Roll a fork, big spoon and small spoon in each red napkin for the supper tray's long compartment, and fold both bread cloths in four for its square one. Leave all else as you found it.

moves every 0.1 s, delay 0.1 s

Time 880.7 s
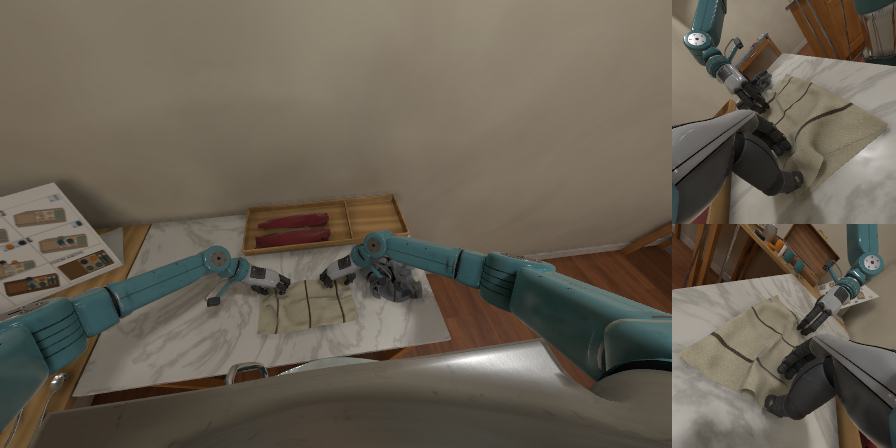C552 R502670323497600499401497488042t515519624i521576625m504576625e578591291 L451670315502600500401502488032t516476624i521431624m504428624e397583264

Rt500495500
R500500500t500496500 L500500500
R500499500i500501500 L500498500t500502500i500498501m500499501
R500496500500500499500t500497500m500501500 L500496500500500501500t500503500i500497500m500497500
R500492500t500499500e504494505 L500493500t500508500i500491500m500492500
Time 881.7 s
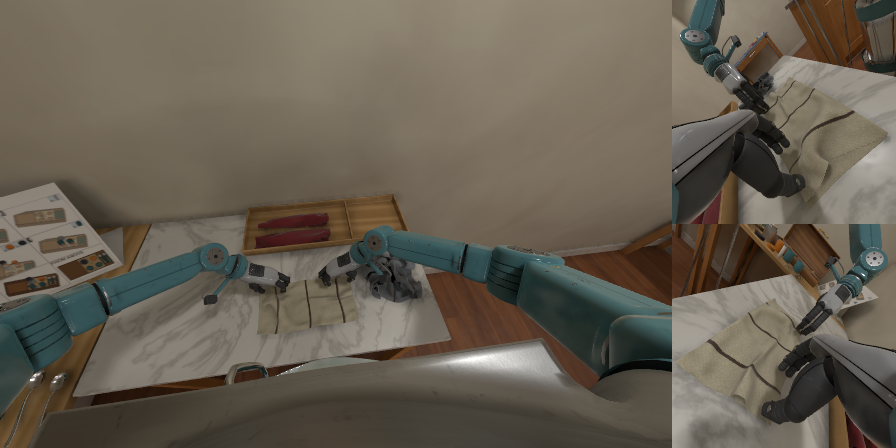C552 R502665322500600500401500488051t515513624i521579626m504580625e581588293 L451665314500600500401500488047t515484624i521422625m504422625e393579264

R497484498 L502484486t500504500i500496500m500496500
R497484498t500498500i500502500m500502500 L502483485t500502500i500498500
R497484498t500498500i500502500m500502500 L502483485t500504500i500497500m500496500
R497484499t500498500i500502500 L503484486t500502500m500498500
R498487499 L502488489t500503500i500498500m500498500
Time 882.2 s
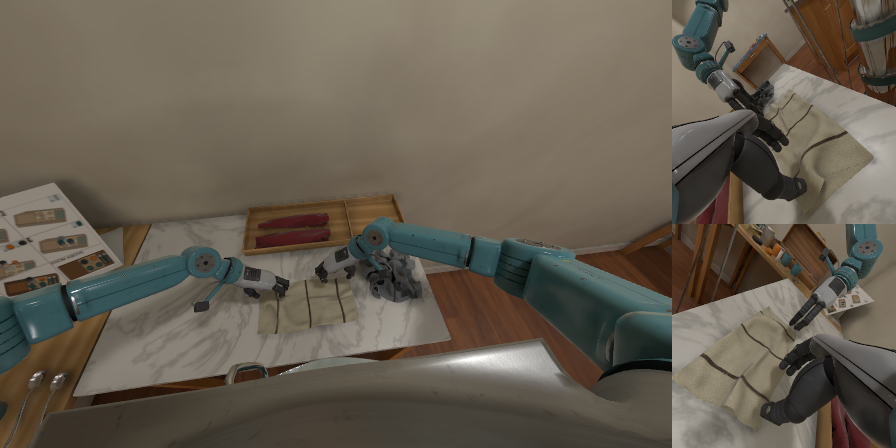C552 R501656322500600500401500488057t515511624i521583626m504583625e583585294 L452656307500600501401500488055t515488624i521418625m504418625e386574261

R498491499 L501492493
L500496496
hold
R500500500 L500500500
hold
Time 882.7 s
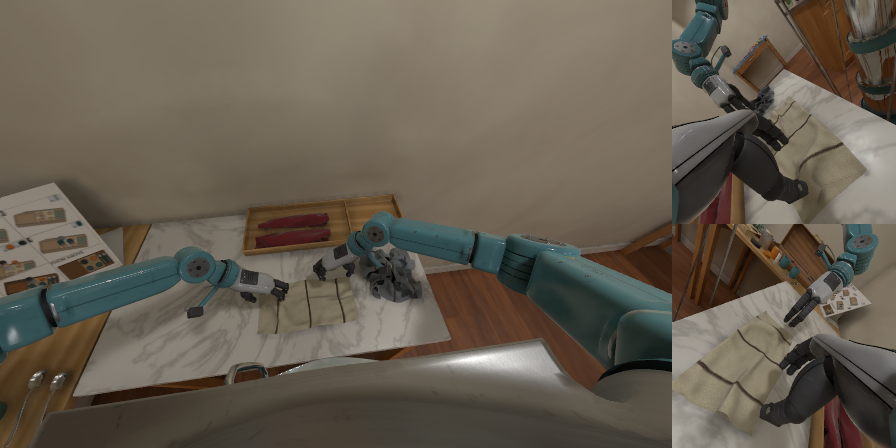C552 R500652321500600500401500488059t515510624i521584626m504584625e584584295 L453652304500600500401500488060t515491624i521416625m504416625e384572259

L501500500
R498501500 L503501498
R496501499500499500500t500499500m500501500 L505501494500499500500i500499500
R493502498500498500500 L509502489
R490503498500498500500i500501500 L513503486500498500500m500499500
R489504497500498501500 L516504483500497499500
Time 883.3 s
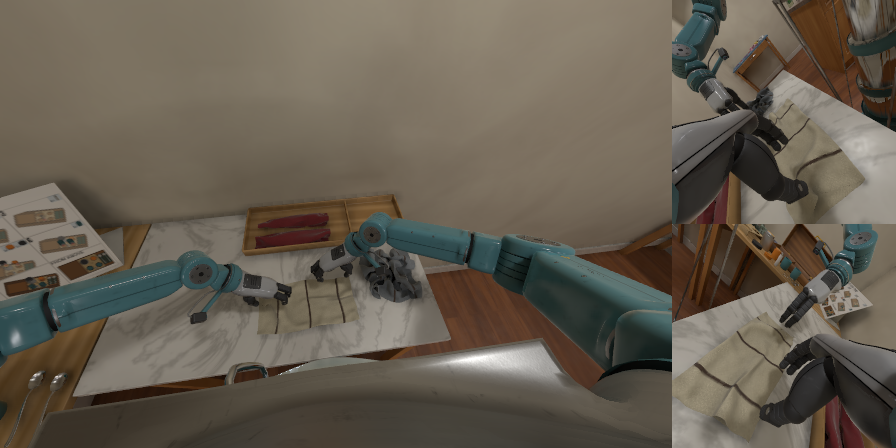C552 R498653321500600500401500486060t515509624i521584626m504584625e583584295 L456653301500600500401500486060t515491624i521416625m504416625e384572258

R488504497500497501500 L517505483
R486505497 L517505485500498499500
R485507498500499500500 L518506489
R483508497500499500500 L519508494500499500500
R481508497 L521509498
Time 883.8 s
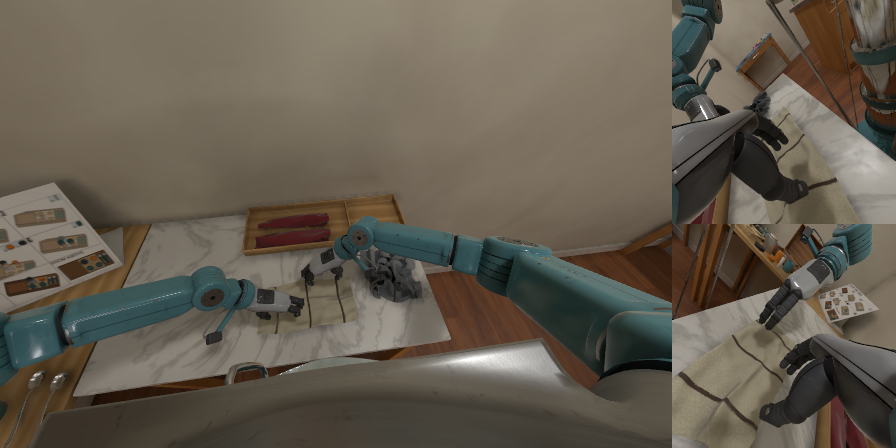C552 R490656319499600500402499482061t515509624i521585626m504585625e574587296 L466656293501600500402501483061t515491624i521415625m504415625e387577257

R480509497 L521509501e514510510
R480510497 L520509502
R481509497 L519509501
R483509497 L517509500
R487509498 L513509500
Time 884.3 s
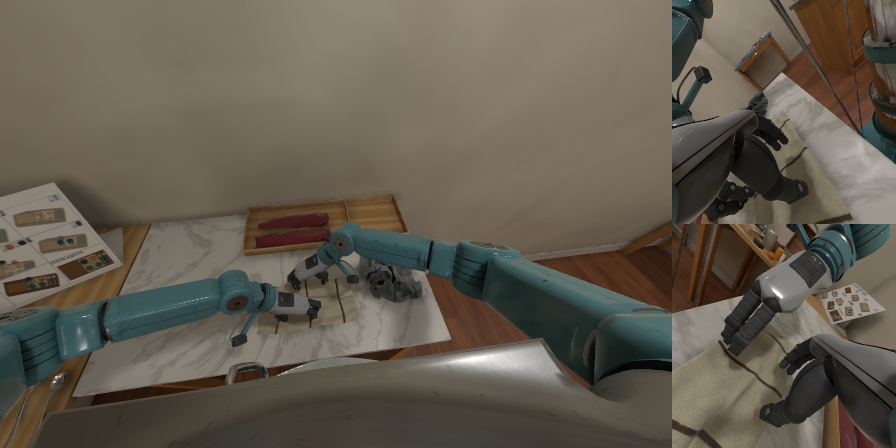C552 R480660317499600500402499482061t515509624i521585626m504585625e565589295 L476660294501600500402501482061t515491624i521415625m504415625e393582261

R491509499 L509509501
R494509500 L506509501
R496509500 L504508500
R497506499 L503506500
R499504499 L502504500
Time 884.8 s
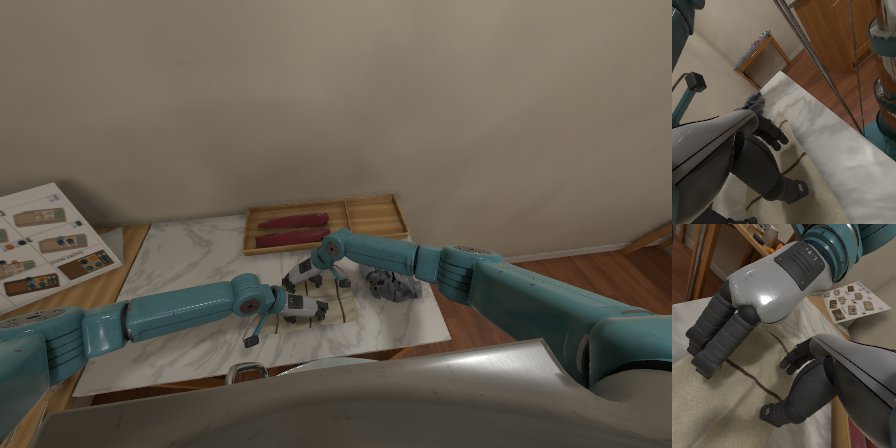C552 R476665317499600500402499482061t515509624i521585626m504585625e559590294 L480665294501600500402501482061t515491624i521415625m504415625e398586262

L501502500
hold
hold
R499501500 L500502500
R499503500 L500504500
R499506500 L500506499
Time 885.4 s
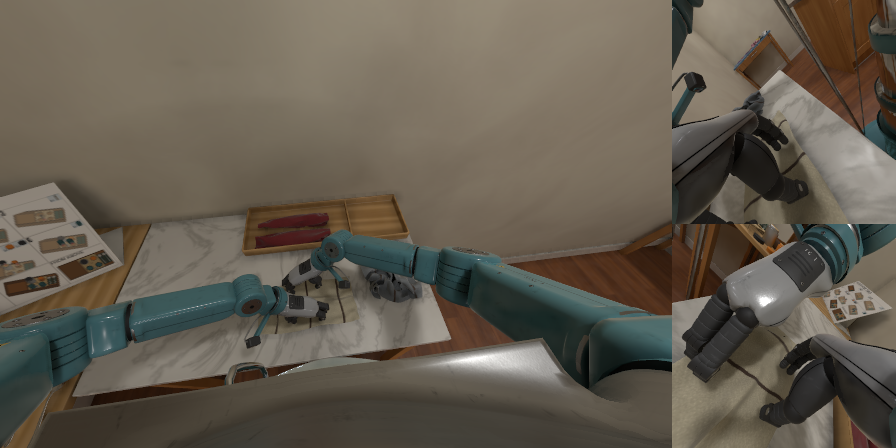C552 R476666317499600500402499482061t515509624i521585626m504585625e558591293 L480666294501600500402501482061t515491624i521415625m504415625e399586262

R500507500 L500506499
R500506500 L500505500
R500504501 L500505500
R500504501 L500504500
R500503500 L500503500
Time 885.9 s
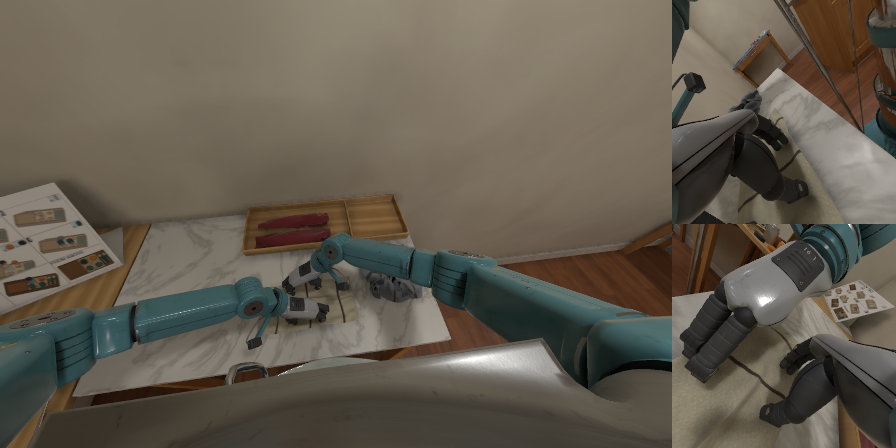C552 R476669317499600500402499482061t515509624i521585626m504585625e556592292 L480669294501600500402501482061t515491624i521415625m504415625e400587262

R499503500 L500503500
R500502500
R500501500 L500501500
hold
Rt500502500i500498500m500499500 Lt500499500i500501500
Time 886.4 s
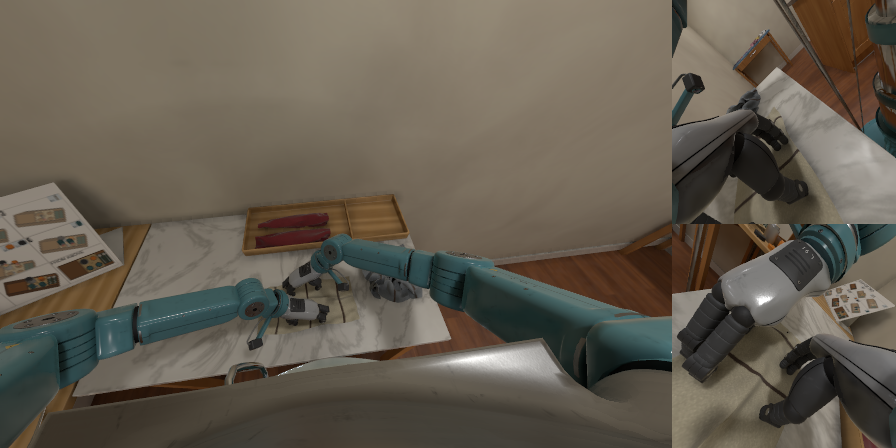C552 R476670317499600500402499482061t515509624i521585626m504585625e555592292 L480670294501600500402501482061t515491624i521415625m504415625e400588262

Rt500507500i500496500m500498500 Lt500494500i500503500m500501500
Rt501514499i500492499m500495499 Lt500490500i500506500m500503500
Rt501518498i500489499m500493499 Lt501488500i500507500m500504500
Rt501512498i500492499m500494499 Lt501492500
Rt500505500m500495500 Li500503500m500503500
Rm500496500 Lt500499500i500502500m500503500
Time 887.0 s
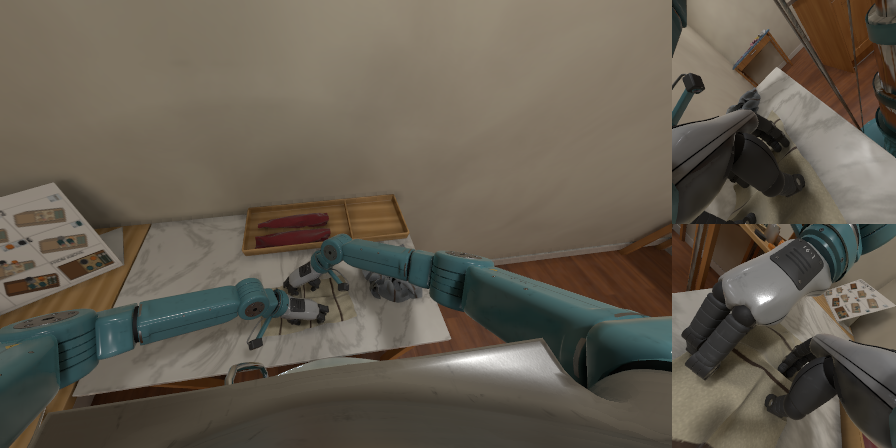C552 R476670317499600500402499482037t516524623i521574625m504578624e555592292 L480670294501600500402501482046t515481624i521422625m504419625e400588262

Rt499499501
Rt499496501i500502501m500500501 Lt500502500i500499500
Rt499491501i500506501m500504501 Lt500505500i500497500m500499500
Rt500488501i500508501m500507501 Lt500507500i500495500m500497500
Rt500489500
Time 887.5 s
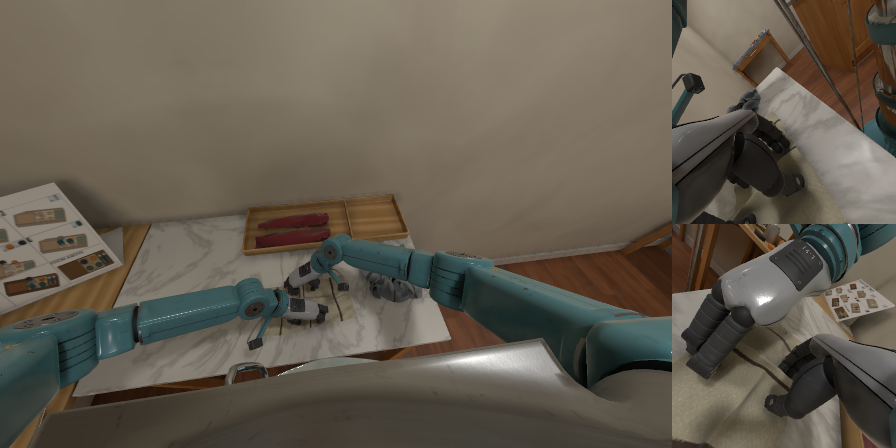C552 R476670317499600500402499482041t515520624i521577625m504577625e555592292 L480670294501600500402501482046t515483624i521422625m504421625e400588262

Rt500491500 Lt500506500
Rt500494500
Rt500496500
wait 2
Rt500502500i500499500m500499500 Lt500499500i500501500m500502500
Rt500508499i500495499m500497499 Lt501493500i500504500
Rt501517499i500490499m500494499 Lt501486499i500508500m500503500
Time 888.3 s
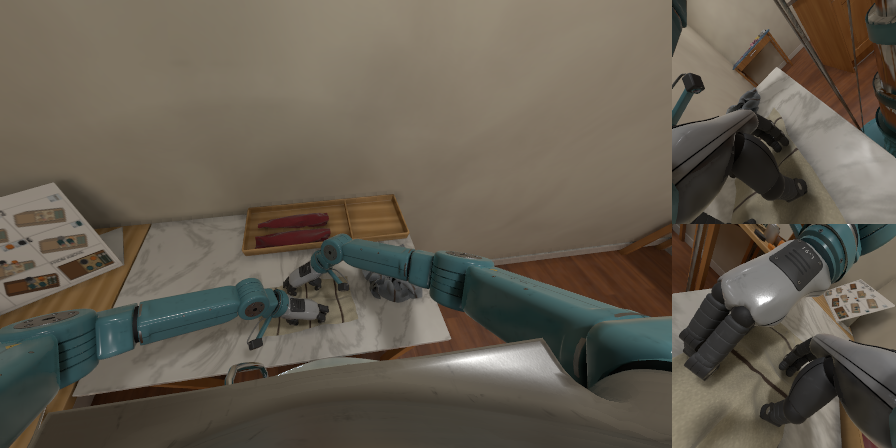C552 R476670317499600500402499482056t515510624i521581626m504581626e555592292 L480670294501600500402501482055t515489624i521419625m504419625e400588262

Rt501523497i500486498m500492499 Lt501482498i500510499m500505499
Rt501515498i500491499m500493499 Lt501488499
Rt500506499m500494500 Lt500495500m500504500
Rt500498500m500496500 Lt500501501m500503501
Rt500497501 Li500500501
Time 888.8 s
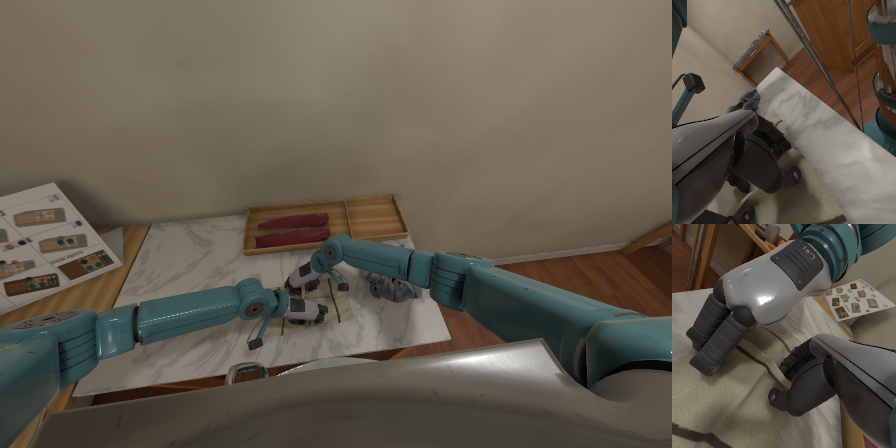C552 R476670317499600500402499482023t516531622i521567624m504572624e555592292 L480670294501600500402501482030t516472623i521430624m504424624e400588262

Rt500495501i500502501m500501500 Lt499504501i500498501m500500501
Rt499491502i500507502m500505501 Lt499508501i500495501m500498500
Rt499488501i500510501m500508501 Lt499510500i500493500m500496500
Rt499489501 Lt500510500i500494500
Rt500491501i500505500 Lt500508500
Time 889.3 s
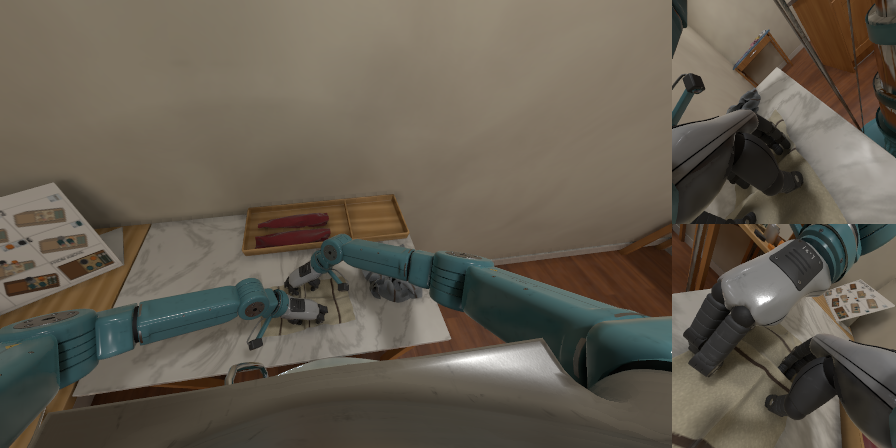C552 R476670317499600500402499482040t515520624i521575625m504575625e555592292 L480670294501600500402501482041t515480624i521424625m504423625e400588262

Rt500493501
Lt500504500
hold
Lm501500500
Rt500503500i500498500m500499500 Lt500498500i500502500m500502500
Rt501509499i500494500m500497500 Lt501490500i500506500m500503500
Rt501519497i500489498m500494499 Lt502478497i500512498m500506499
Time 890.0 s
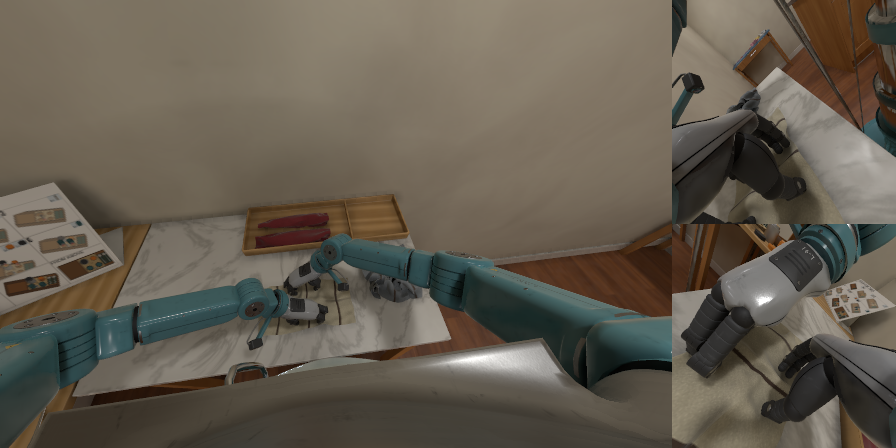C552 R476670317499600500402499482049t515513625i521578625m504577625e555592292 L480670294501600500402501482049t515487624i521423625m504422625e400588262

Rt502526494i500485497m500491498 Lt502471493i499517496m500509497
Rt501516497i500490498 Lt501480495i499512497m500508498
Rt500504500i500496500m500495500 Lt500495500i500504500m500505500
Rt499495502i500501501 Lt499506503i500498502
Rt499494502i500502501 Lt499508503i500497502
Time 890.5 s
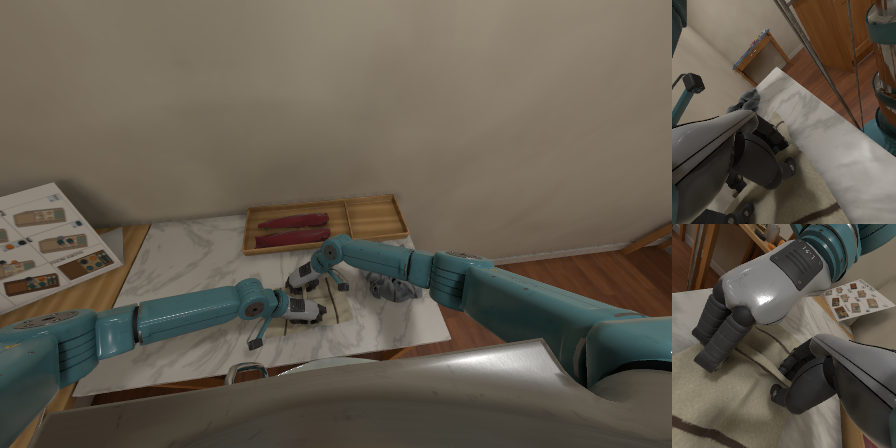C552 R476670317499600500402499482014t516536621i521563623m504568624e555592292 L480670294501600500402501482009t517460619i520440622m504433623e400588262

Rt499492502i500505501m500503501 Lt499511502i500494501m500497501
Rt500489502i500509501m500506501 Lt499514502i501490501m500494501
Rt500489501i500509501m500507501 Lt500513502i501490501m500493501
Rt500490501
Rt500492500 Lt500506501
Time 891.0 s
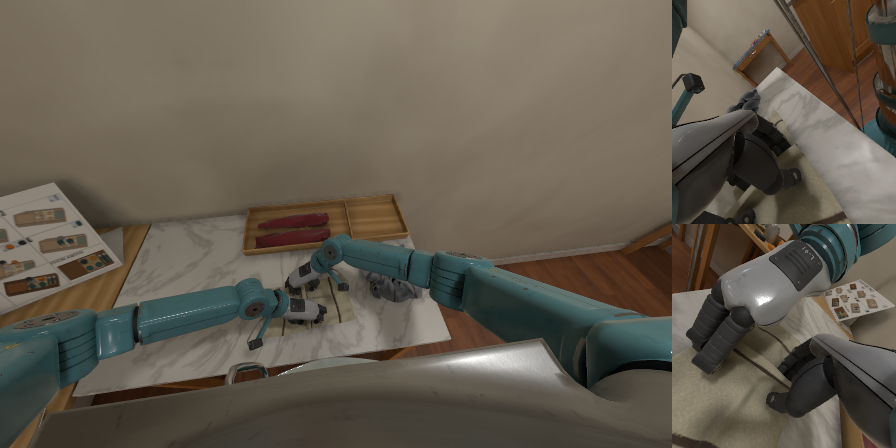C552 R476670317499600500402499482032t515524624i521571625m504572625e555592292 L480670294501600500402501482033t515476623i521429625m504428625e400588262

Rt500494500 Lt500505501
hold
hold
Rt500499501
Rt500500501 Lt500496499i500501500
Rt501512499i500493499m500496499 Lt501488498i499506499m500503499
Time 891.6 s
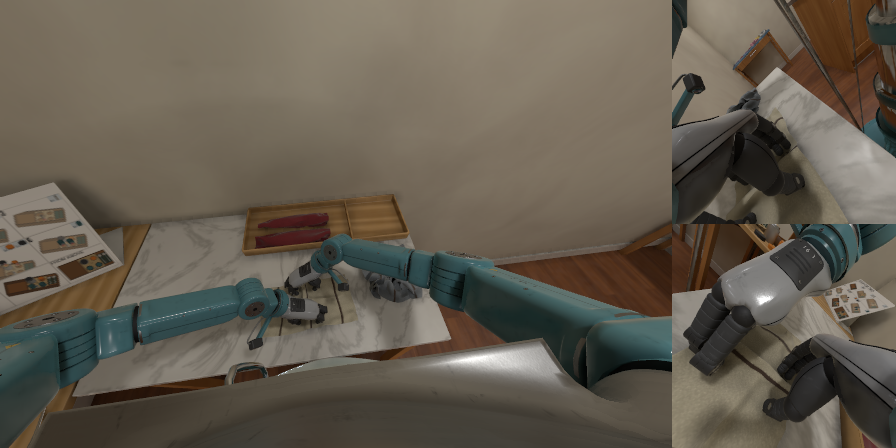C552 R476670317499600500402499482042t515517624i521574625m504574625e555592292 L480670294501600500402501482041t515482625i521426625m504426625e400588262

Rt502523495i500486497m500492498 Lt501481496i499510498m500505499
Rt502529492i499482496m500490497 Lt501481496i499511498m500506499
Rt501517495i499489497m500492498 Lt501490498i500506499
Rt498485504i500511503m500506502 Lt499514503i501492502m500497501
Rt498477506i501516504
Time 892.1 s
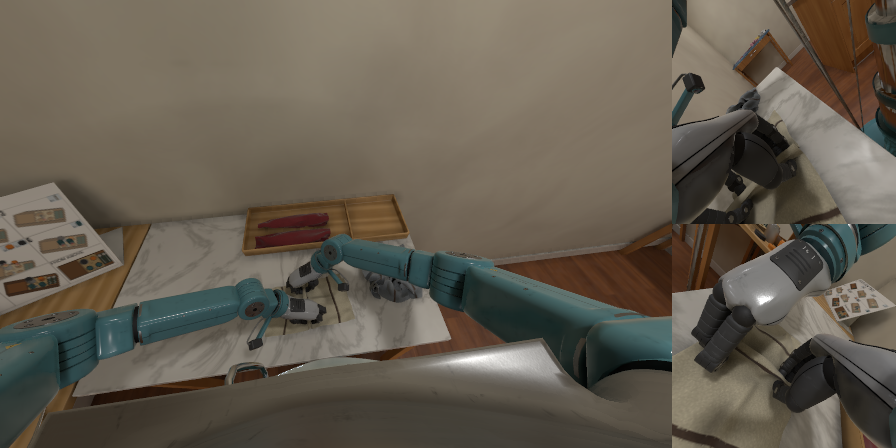C552 R476670317499600500402499482004t517542619i520558622m504564623e555592292 L480670294501600500402501482013t516462621i520437623m504432624e400588262

hold
hold
Ri500501500 Lt500504500i500498500
R500500500t500497500 L500500500
hold
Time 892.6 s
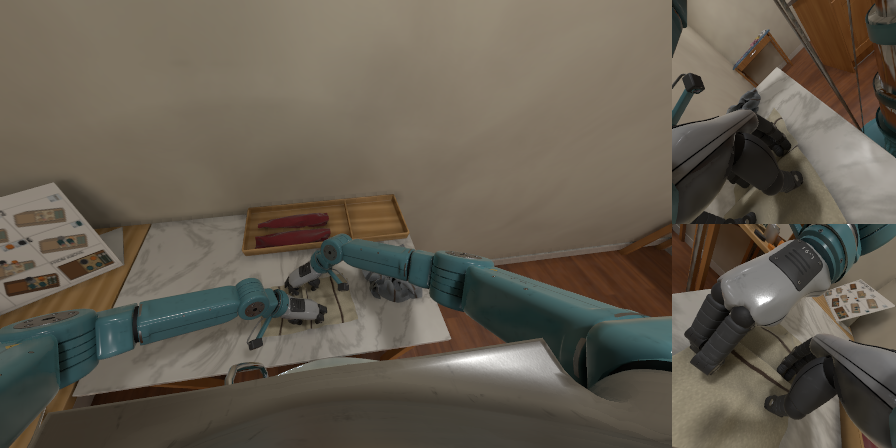C552 R476670317499600500402499482037t515521624i521573626m504573625e555592292 L480670294501600500402501482036t515478624i521427625m504427625e400588262

hold
Lt500500501i500501500
R500501500t501503500i500497500m500499500 Lt501497500i500502500m500501500
R500502500t501508499i500494499m500497499 L500501500t501489498i500507499m500503499
Rt501517496i500489497m500494498 L500502500t502478494i499513497m500507498
Rt502526492i499484495m500491497 Lt503472491i499518495m500510497
Rt502521494 Lt502481494i499513496m500508498
